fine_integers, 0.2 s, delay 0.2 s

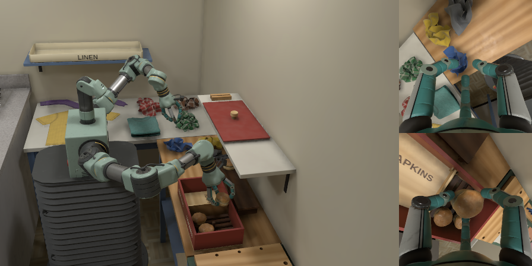R 547 -393 138, 36 -11 -93, 14 -98 17, 55, tips 0 -32 146, 35 20 146, -29 17 146. L 448 160 231, 37 -4 -93, -11 -99 0, 32, tips 0 24 146, 21 -12 146, -20 -12 146. Base. Camera 127 -1621 1156, 22 85 -49, 97 -22 4
54672,-39253,13834,29375,2528,5305,5472,0,-3196,14632,3514,2041,14609,-2879,1709,14596,44839,15972,23120,30580,-1667,5935,3159,0,2387,14647,2065,-1158,14637,-2049,-1219,14610,0,0,0

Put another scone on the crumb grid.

53854,-45802,12945,29554,727,4195,3992,0,-2748,14510,2771,1628,14460,-2235,1461,14412,44837,15976,23129,30568,-1659,5928,3189,0,2378,14609,2080,-1156,14632,-2083,-1227,14621,7,20,2
